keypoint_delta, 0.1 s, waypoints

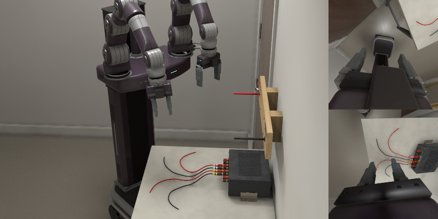R -40 859 1579, 11 99 -6, 99 -11 3, 45. L 160 848 1837, 0 100 0, -79 0 -61, 94. Camera 1100, -2 47 88, 100 4 0

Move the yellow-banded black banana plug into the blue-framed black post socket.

R530531471532501505501492468 L499500501
